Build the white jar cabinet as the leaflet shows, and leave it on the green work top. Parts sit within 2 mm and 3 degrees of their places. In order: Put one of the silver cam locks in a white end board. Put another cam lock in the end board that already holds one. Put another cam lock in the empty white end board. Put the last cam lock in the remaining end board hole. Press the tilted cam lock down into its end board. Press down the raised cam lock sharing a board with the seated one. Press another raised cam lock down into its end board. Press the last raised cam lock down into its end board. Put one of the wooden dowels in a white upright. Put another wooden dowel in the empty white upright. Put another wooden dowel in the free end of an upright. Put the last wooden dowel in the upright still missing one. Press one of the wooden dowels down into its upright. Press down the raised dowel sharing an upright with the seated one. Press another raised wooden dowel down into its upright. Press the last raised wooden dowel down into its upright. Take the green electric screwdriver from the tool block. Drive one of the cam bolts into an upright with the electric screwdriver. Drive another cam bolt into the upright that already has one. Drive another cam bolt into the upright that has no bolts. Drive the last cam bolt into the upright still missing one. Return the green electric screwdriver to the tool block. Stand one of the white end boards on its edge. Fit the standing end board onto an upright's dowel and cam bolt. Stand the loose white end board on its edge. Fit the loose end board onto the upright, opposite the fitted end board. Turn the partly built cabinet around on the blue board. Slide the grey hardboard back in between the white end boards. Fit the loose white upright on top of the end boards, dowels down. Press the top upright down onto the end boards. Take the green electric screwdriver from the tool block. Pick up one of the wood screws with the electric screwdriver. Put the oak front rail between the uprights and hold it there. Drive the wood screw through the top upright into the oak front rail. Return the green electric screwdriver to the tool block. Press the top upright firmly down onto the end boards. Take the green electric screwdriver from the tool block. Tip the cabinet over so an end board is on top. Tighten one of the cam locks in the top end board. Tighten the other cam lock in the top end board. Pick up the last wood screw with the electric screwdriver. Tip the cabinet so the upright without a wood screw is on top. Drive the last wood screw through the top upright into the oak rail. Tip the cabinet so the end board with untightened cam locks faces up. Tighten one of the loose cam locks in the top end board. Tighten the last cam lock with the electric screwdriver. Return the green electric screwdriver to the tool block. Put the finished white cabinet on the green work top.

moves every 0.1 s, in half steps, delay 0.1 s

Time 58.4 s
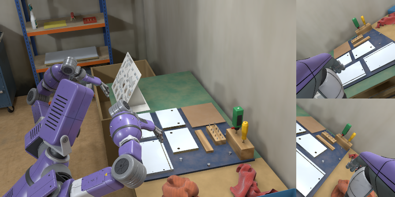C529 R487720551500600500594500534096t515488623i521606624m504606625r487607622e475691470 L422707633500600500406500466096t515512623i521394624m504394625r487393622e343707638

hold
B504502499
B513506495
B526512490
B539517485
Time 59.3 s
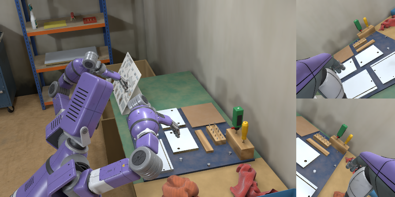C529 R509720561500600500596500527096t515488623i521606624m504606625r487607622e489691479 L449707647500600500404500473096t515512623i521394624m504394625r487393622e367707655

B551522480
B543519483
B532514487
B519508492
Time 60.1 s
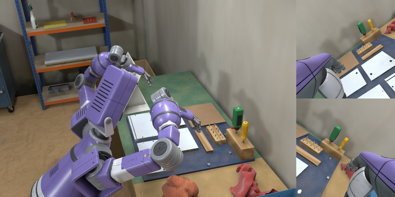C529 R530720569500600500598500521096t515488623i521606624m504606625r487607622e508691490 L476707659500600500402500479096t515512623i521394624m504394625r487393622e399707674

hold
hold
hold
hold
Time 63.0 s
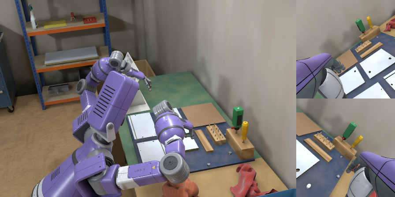C529 R529739575499600499592502538050t515502624i515591625m506544575r490540566e515711493 L476714659500600500402500479096t515512623i521394624m504394625r487393622e400715675

R493592546500460503500t500514500i500487500
R493590546499460502500t500513500i500488500
R494590545499462502500t500510500i500488500
R494590545500462503500t500509500i500495500
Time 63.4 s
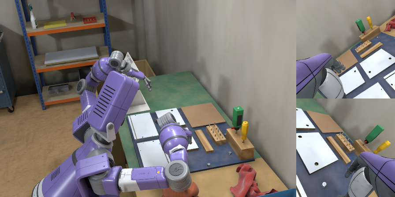C529 R528758585498600497578504563026t515518624i515575625m506544575r490540566e518723496 L476714659500600500402500479096t515512623i521394624m504394625r487393622e400715675

R495582537500468503500t500503500i500495500
R497570526499478502500t500502500
R498548514500490500500t500499500i500499500
R499526507t500505499i500495499m500500498r500500499
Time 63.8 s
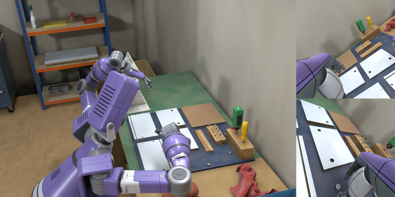C529 R527774592497600495563506577018t515523624i515569625m506544574r490540566e519733499 L476714659500600500402500479096t515512623i521394624m504394625r487393622e400715675

Rt500503500i500499500m500500499r499500500
Rt500504499i500496499r500500499
Rt500499500i500501500m500500501r500500501
R500502500t500499500
R500512500
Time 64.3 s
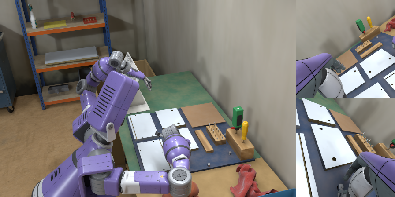C529 R527776592497600496563505577014t515526624i515567625m506543574r490540566e519735500 L476714659500600500402500479096t515512623i521394624m504394625r487393622e400715675

R501518498
R501518498
R500514500
R500508500
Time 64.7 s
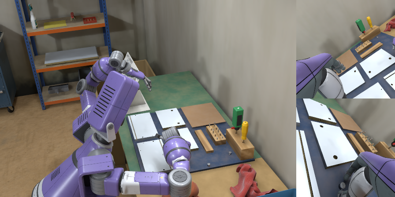C529 R527780592497600496563505577015t515525624i515568625m506543574r490540567e519737500 L476714659500600500402500479096t515512623i521394624m504394625r487393622e400715675

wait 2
R500500500t500503500i500498500
Rt500504500i500497500
hold
Rt500503500i500497500
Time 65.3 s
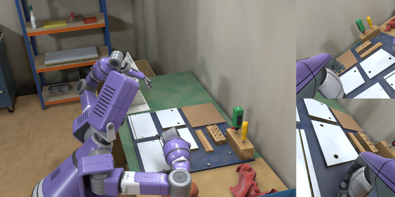C529 R527780592497600496563505577013t515527624i516567625m506543574r490540567e519737500 L476714659500600500402500479096t515512623i521394624m504394625r487393622e400715675

Rt500503500i500497500
Rt500503500
Rt500503500i500497500
Rt500503500i500497500
Rt500503500i500497500
Rt500503500i500496500
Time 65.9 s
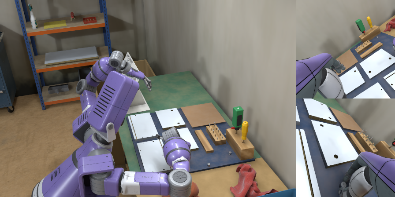C529 R527780592497600496563505577005t515532624i516562625m506543574r490540567e519737500 L476714659500600500402500479096t515512623i521394624m504394625r487393622e400715675

Rt499503500
Rt500501500i500499500r500500499
Rt501505498i501495498m500500498r500500498
Rt501507497i501493497m500500497r500500497
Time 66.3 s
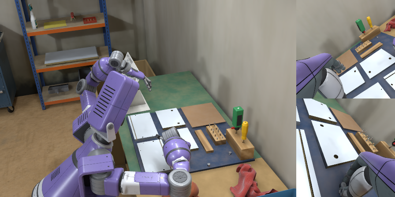C529 R527780592497600496563505577003t515534624i516560626m506543574r490540567e519737500 L476714659500600500402500479096t515512623i521394624m504394625r487393622e400715675

Rm500500497r500500497
Rt501508498i501493498m500500497r500500497
Rm500500497r500500497
Rm500500497r500500497
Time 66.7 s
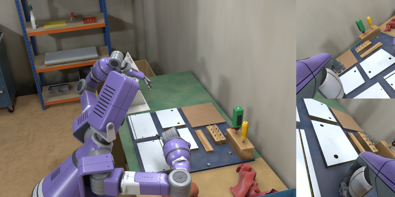C529 R527780592497600496563505577002t516534623i516559625m506544571r490540563e519737500 L476714659500600500402500479096t515512623i521394624m504394625r487393622e400715675

Rt500508498m500500497r500500497
hold
Ri501492498m500500497r500501497
R500494500
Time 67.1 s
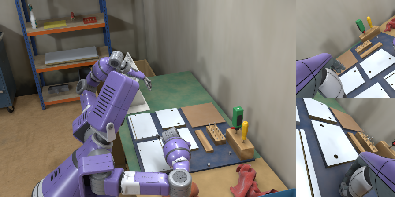C529 R527780592497600496563505577001t515535624i516559625m506544567r490540559e519737500 L476714659500600500402500479096t515512623i521394624m504394625r487393622e400715675

R500482500
R500470500t501507498m500500497r500501499
R500466503
R499470507
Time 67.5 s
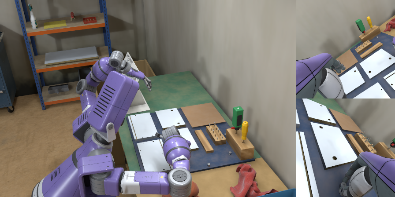C529 R527777592497600496563505577002t515535624i516559625m506544565r490541557e519736500 L476714659500600500402500479096t515512623i521394624m504394625r487393622e400715675

R498476514m500501499r500501499
R497486529
R495494559500502500500
R494502579500504500500
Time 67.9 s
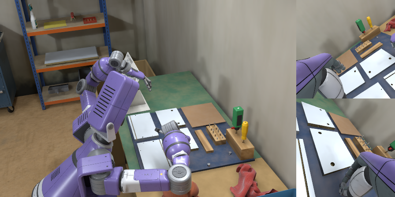C529 R527772595497600496563505577002t515535624i516559625m506545563r490543556e520733503 L476714659500600500402500479096t515512623i521394624m504394625r487393622e400715675

R493506577
R494510560
R497516534501502498500
R500518516
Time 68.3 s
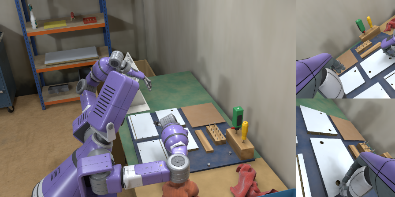C529 R526773610496600495565506576002t515535624i516559625m507545562r490543556e519732518 L476714659500600500402500479096t515512623i521394624m504394625r487393622e400715675

R499512504
R500504500
hold
hold
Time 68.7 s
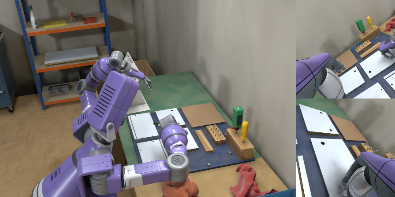C529 R525775612497600496565505576002t515535624i516559625m507545562r490543556e519734520 L476714659500600500402500479096t515512623i521394624m504394625r487393622e400715675

R501502498502500501500
R501504498502500504500
R500506500
R499506502
R500504500
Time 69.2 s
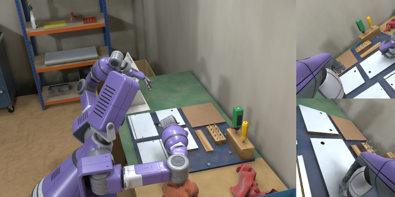C529 R525776612495600497565506576002t515535624i516559625m507545562r490543556e519734520 L476714659500600500402500479096t515512623i521394624m504394625r487393622e400715675

R502502501
R502502501
R502504501
R502504501
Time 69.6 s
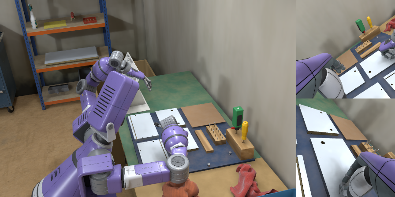C529 R526777612495600497565506576002t515535624i516559625m507545562r490543556e519735520 L476714659500600500402500479096t515512623i521394624m504394625r487393622e400715675

R500504500t502508498
hold
hold
hold
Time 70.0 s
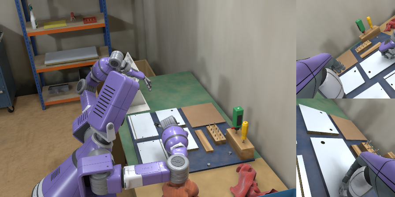C529 R526777612495600497565505576002t515534624i516559625m507545562r490543556e519735520 L476714659500600500402500479096t515512623i521394624m504394625r487393622e400715675

Rt501506498i500495498
Rt500502500i500499500
Rt500499500i500501500
Rt500499500i500502500
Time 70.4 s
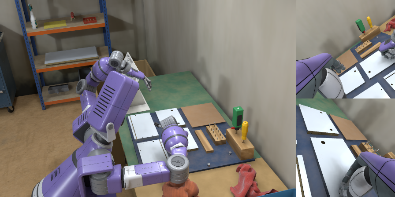C529 R526777612495600497565505576003t515534624i516559625m507545562r490543556e519735520 L476714659500600500402500479096t515512623i521394624m504394625r487393622e400715675

Rt500498500i500502500
Rt500497500i499503500
Ri499504501
Ri499505501
R500500500
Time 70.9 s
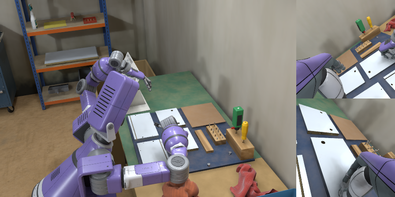C529 R526777612495600497565505576007t515531624i516560625m507545562r490543556e519735520 L476714659500600500402500479096t515512623i521394624m504394625r487393622e400715675

R500484500
R500464500i500504500
R500446500i500501500m500500502r500499503
R500436500m500499507r500499505
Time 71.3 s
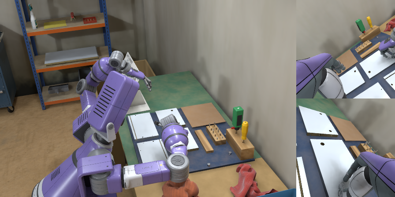C529 R526775612495600497565505576009t515530624i515564626m507545562r490543556e519733520 L476714659500600500402500479096t515512623i521394624m504394625r487393622e400715675

R500438500i500499500m500499505r500499506
R500450500t500499500m500499508r500499506
R500472500r500499505
Rm500500505r500499504
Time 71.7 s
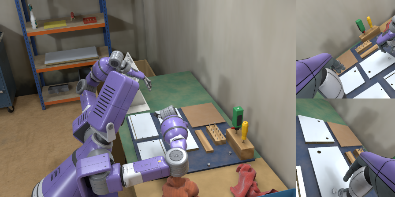C529 R526761612495600497565505576009t515530624i515565626m507544569r490541562e518726521 L476714659500600500402500479096t515512623i521394624m504394625r487393622e400715675

hold
hold
Rm500500501
B499505500
B498514500
